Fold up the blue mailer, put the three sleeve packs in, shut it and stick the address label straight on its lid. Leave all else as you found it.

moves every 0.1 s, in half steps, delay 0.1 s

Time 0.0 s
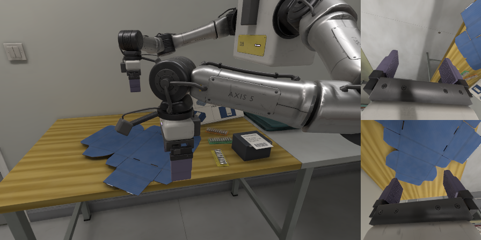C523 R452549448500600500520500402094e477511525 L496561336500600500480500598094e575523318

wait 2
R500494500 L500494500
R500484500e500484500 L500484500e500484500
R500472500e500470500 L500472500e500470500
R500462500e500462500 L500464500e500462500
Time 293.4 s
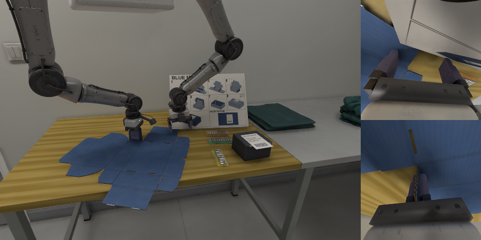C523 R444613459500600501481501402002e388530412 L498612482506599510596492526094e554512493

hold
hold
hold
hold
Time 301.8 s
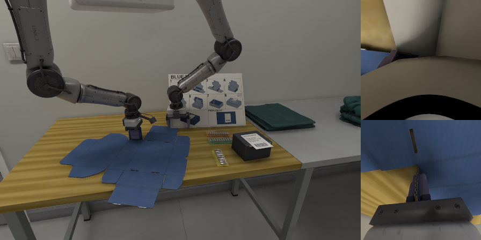C523 R444613459503600502487502401002e387530410 L496612490511599508599490490094e553513492

hold
hold
R458516473488504515500
L535510526
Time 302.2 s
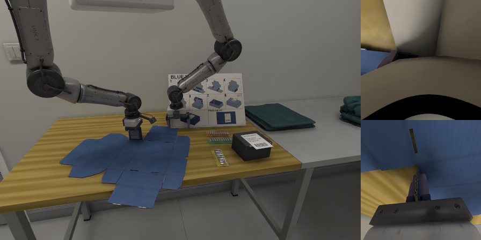C523 R444613459503600502487502401002e387530410 L496612490510599508599490490094e553513492

R458516473489504517500
hold
R458516471 L537510525
hold
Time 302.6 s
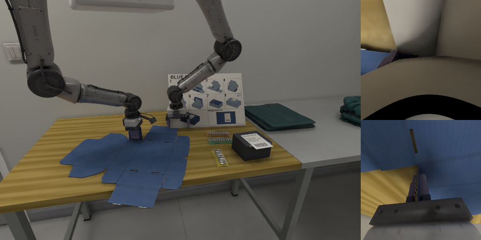C523 R444613459502600502487502401002e387530411 L496612490510599508599490490094e553513492

R458518471487504517500 L539510524
hold
hold
L539510524504498501500
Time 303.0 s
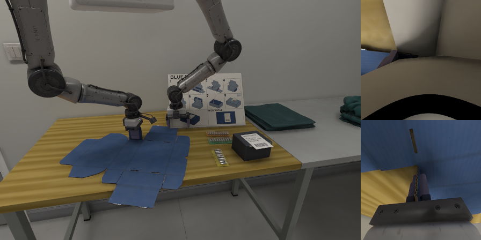C523 R444613459502600501487501401002e388530411 L496612490511599508599490490094e553513493

R457516469
hold
hold
hold
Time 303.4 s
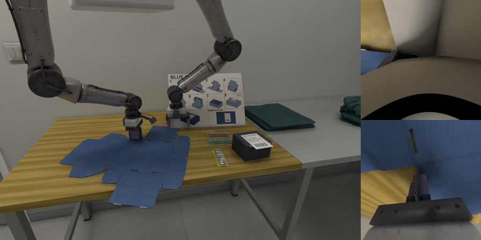C523 R444613459502600501487501401002e388530411 L496612490511599508599490490094e553513492

hold
hold
hold
hold
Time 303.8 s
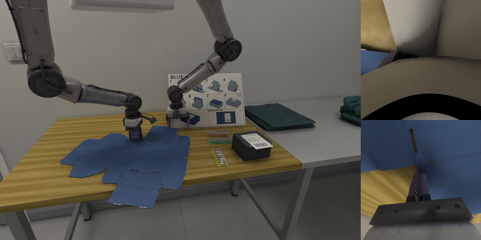C523 R444613459502600501487501401002e388530411 L496612490510599508599490490094e553513492

hold
hold
hold
hold
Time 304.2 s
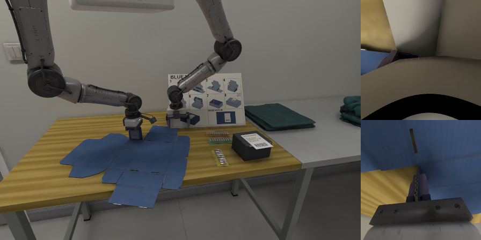C523 R444613459502600501487501401002e388530411 L496612490511599508599490490094e553513492

hold
hold
hold
hold
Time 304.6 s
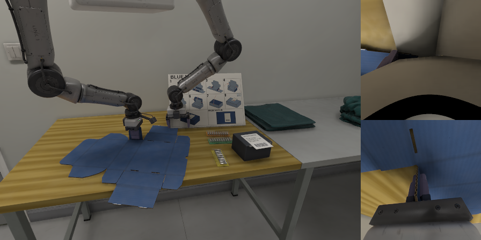C523 R444613459502600501487501401002e388530411 L496612490511599508599490490094e553513492

hold
hold
hold
hold
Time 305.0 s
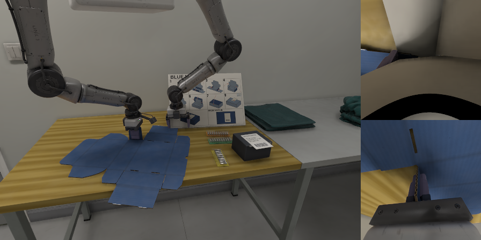C523 R444613459502600501487501401002e388530411 L496612490511599508599490490094e553513492

hold
hold
hold
hold
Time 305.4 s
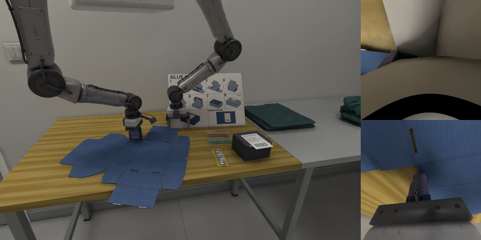C523 R444613459502600501487501401002e388530411 L496612490511599508599490491094e553513492

hold
hold
hold
hold
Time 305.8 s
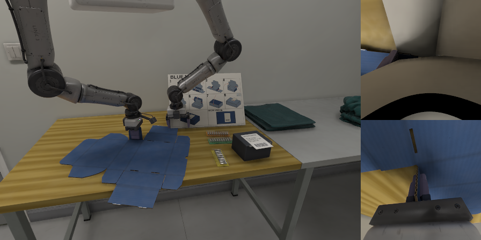C523 R444613459502600501487501401002e388530411 L496612490511599508599490491094e553513492

hold
hold
hold
hold
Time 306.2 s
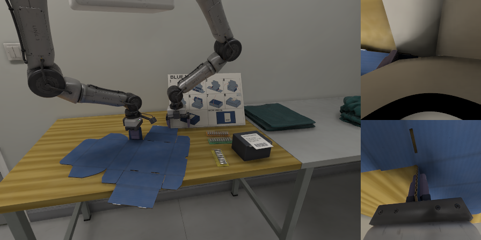C523 R444613459502600501487501401002e388530411 L496612490511599508599490491094e553513492

R455518469
hold
L539510524
R455518469487502517500
hold
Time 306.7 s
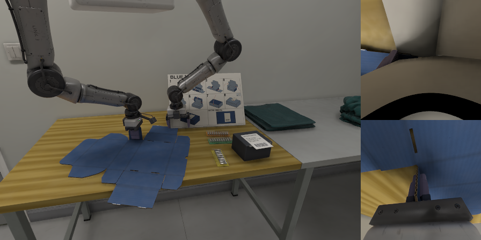C523 R444613459502600501487501401002e388530411 L496612490511599508599490491094e553513492

R454518468
R452520468
L539510526504500499500
hold
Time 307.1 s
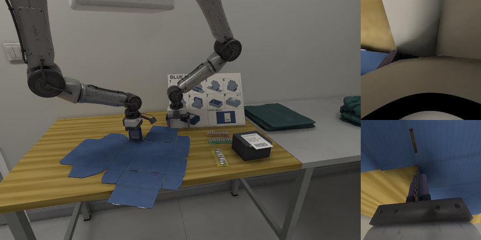C523 R444613459502600501487501401002e388530411 L496612490511599508599490491094e553513492

hold
R454518468
hold
hold
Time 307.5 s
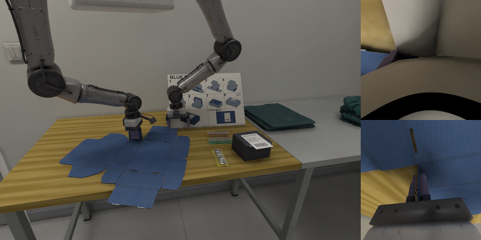C523 R444613459502600501486501401002e388530411 L496612490511599508599489491094e553513493

hold
hold
hold
hold
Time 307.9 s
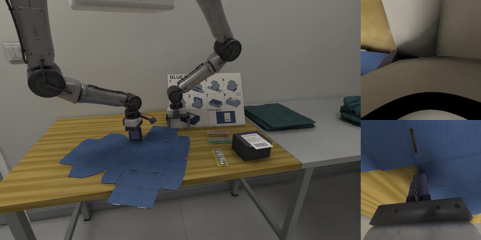C523 R444613459502600501486501401002e388530411 L496612490511599508599489491094e553513492

L539510524
hold
hold
hold
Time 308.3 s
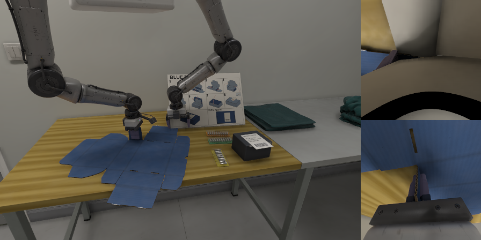C523 R444613459502600501486501401002e388530411 L496612490511599508599489491094e553513492

hold
hold
hold
hold
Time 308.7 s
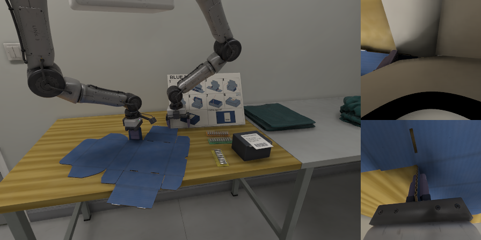C523 R444613459502600501486501401002e388530411 L496612490512599508599489491094e553513492

hold
hold
hold
hold
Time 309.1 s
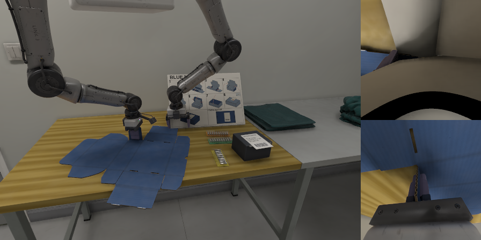C523 R444613459502600501486501401002e388530411 L496612490512599508599489491094e553513492

hold
hold
hold
hold
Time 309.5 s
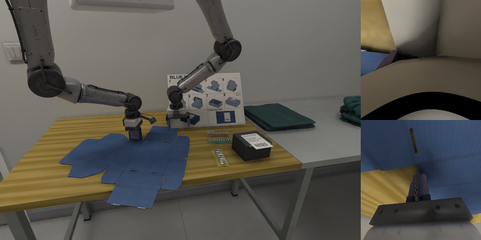C523 R444613459502600501486501401002e388530411 L496612490512599508599489491094e553513492

hold
L539510524503500501500
hold
hold
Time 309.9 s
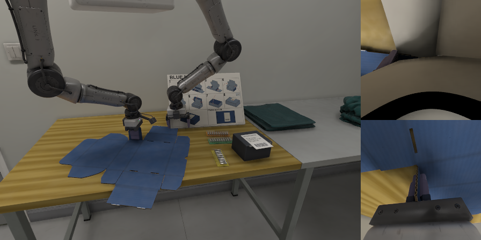C523 R444613459502600501486501401002e388530411 L496612490511599508599489491094e553513492

hold
hold
hold
hold
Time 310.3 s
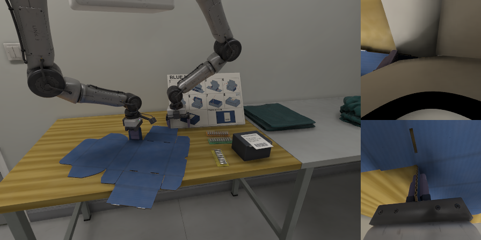C523 R444613459502600501486501401002e387530411 L496612490511599508599489491094e553513492

hold
hold
hold
L539510524
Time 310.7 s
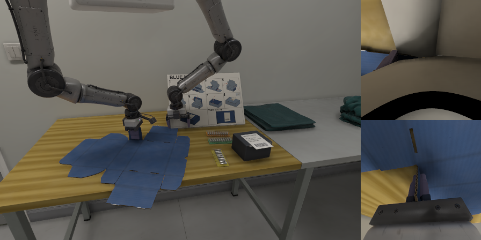C523 R444613459502600501486501401002e388530411 L496612490511599508599489491094e553513492

hold
hold
hold
hold
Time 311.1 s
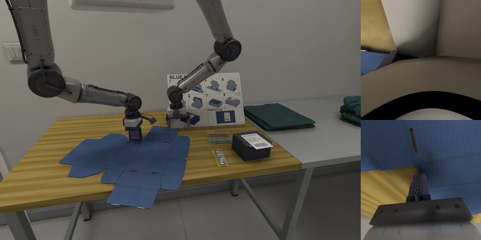C523 R444613459502600501486501401002e388530411 L496612490511599508599489491094e553513492

hold
hold
hold
hold
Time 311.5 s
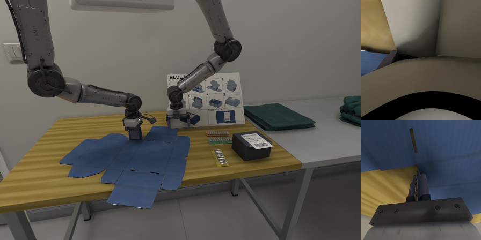C523 R444613459502600501486501401002e388530411 L496612490511599508599489491094e553513492

hold
hold
hold
hold
hold
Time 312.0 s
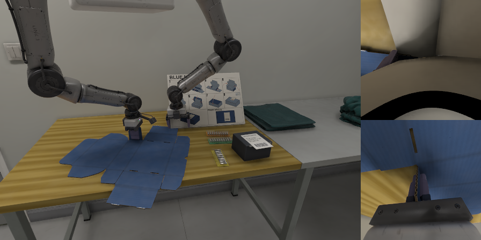C523 R444613459502600501486501401002e388530411 L496612490511599508599489491094e553513492

hold
hold
hold
hold
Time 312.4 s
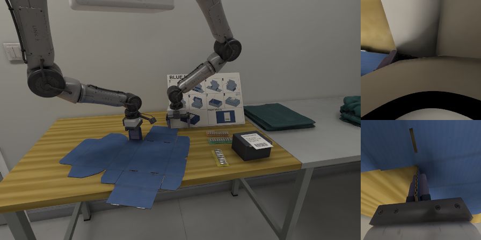C523 R444613459502600501486501401002e387530411 L496612490511599508599489491094e553513493

hold
hold
R455518469
hold
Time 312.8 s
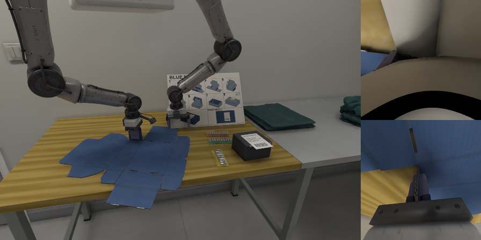C523 R444613459502600501486501401002e388530411 L496612490511599508599489491094e553513493

hold
hold
hold
hold
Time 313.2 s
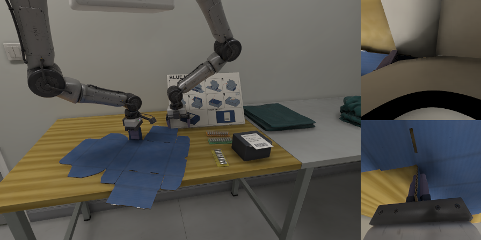C523 R444613459502600501486501401002e387530411 L496612490511599508599489491094e553513493

hold
hold
hold
R455518469487500517500
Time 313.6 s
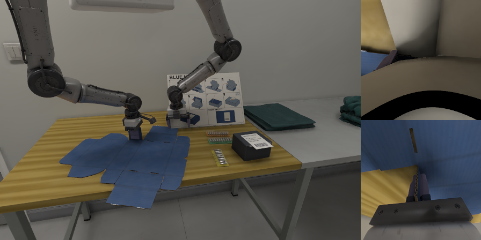C523 R444613459502600501486501401002e387530411 L496612490512599508599489491094e553513493

L539510524
R454520468
hold
R454520468488500519500 L540510524
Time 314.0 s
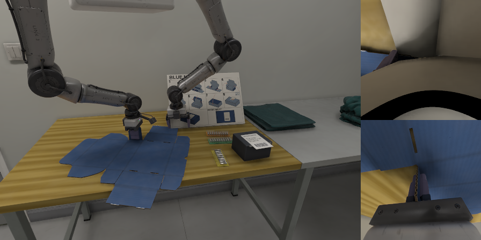C523 R444613459501600501486501401002e388530411 L496612490511599508599489491094e553513493

hold
R452522468
hold
hold
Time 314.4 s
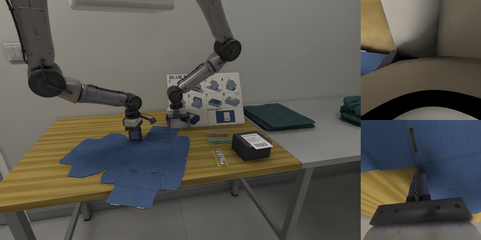C523 R444613459501600501486501401002e388530411 L496612490511599508599489491094e553513493

hold
hold
hold
R454522466
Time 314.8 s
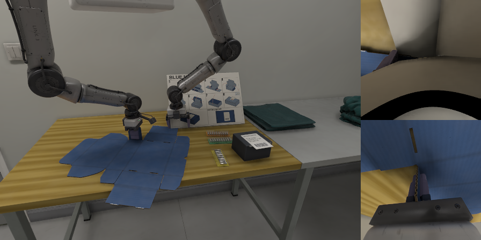C523 R444613459501600501486501401002e388530411 L496612490512599508599489491094e553513493

hold
hold
hold
hold
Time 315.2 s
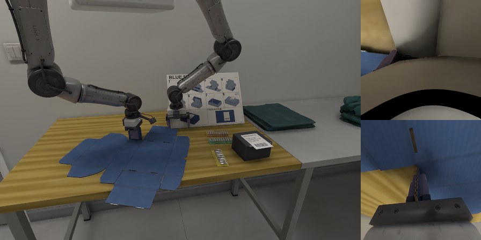C523 R444613459501600501486501401002e388530411 L496612490511599508599489491094e553513493

hold
hold
hold
hold
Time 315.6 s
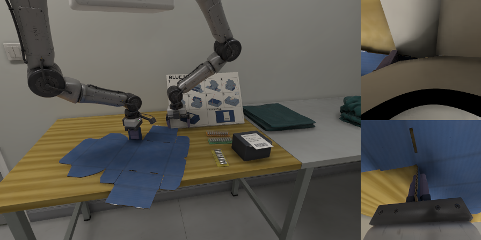C523 R444613459501600501486501401002e388530411 L496612490511599509599489491094e553513493

hold
hold
hold
hold
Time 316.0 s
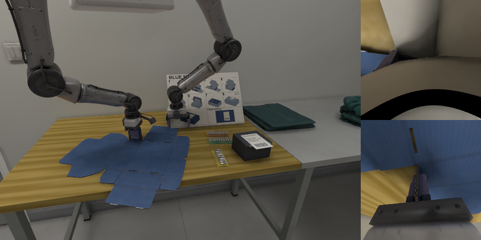C523 R444613459501600501485501401002e387530411 L496612490511599509599490492094e553513493

hold
hold
hold
hold
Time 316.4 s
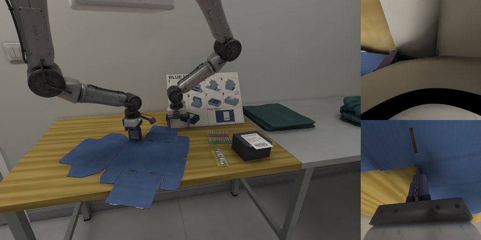C523 R444613459501600501485501401002e388530411 L496612490511599509599490492094e553513493

hold
hold
hold
hold
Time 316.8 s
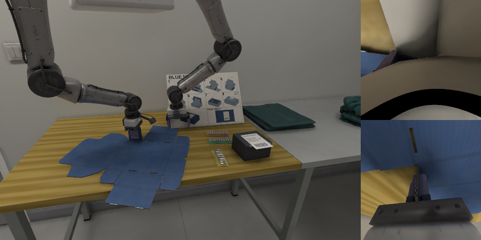C523 R444613459501600501485501401002e387530411 L496612490511599509599489492094e553513493

hold
hold
hold
hold
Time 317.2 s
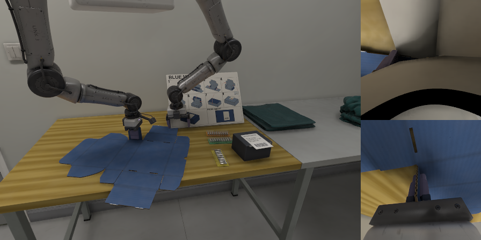C523 R444613459501600501485501401002e387530411 L496612490511599509599489492094e553513493

hold
hold
hold
hold
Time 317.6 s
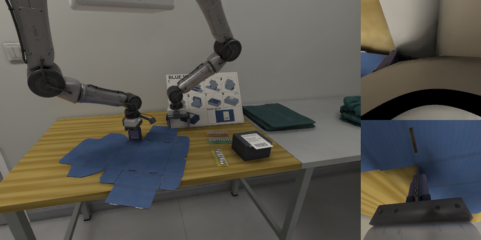C523 R444613459501600501485501401002e387530411 L496612490511599509599489492094e553513493

hold
hold
hold
hold
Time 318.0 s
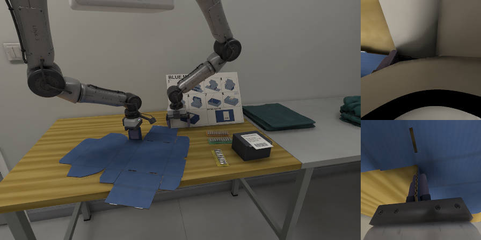C523 R443613459501600501485501401002e387530411 L496612491511599509599489492094e553513493

hold
L540510522501504502500
hold
hold
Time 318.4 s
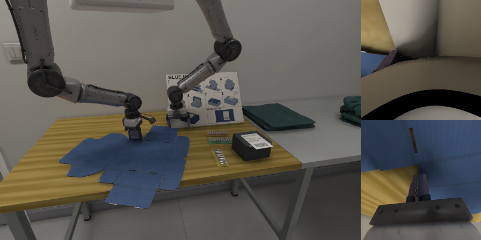C523 R443613459501600501485501401002e387530411 L496612491511599509599490492094e553513493

hold
hold
hold
hold
hold
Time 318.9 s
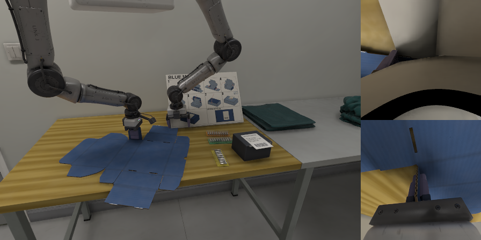C523 R443613459501600501485501401002e387530411 L496612491511599509599489492094e553513493

hold
R455522465
hold
hold
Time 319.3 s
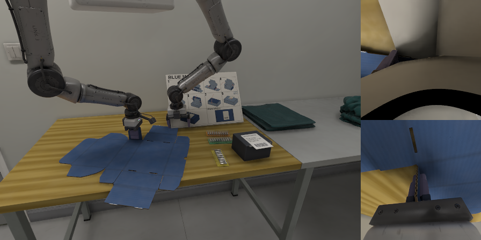C523 R443613459501600501485501401002e387530411 L496612491511599509599490492094e553513493

hold
hold
hold
hold
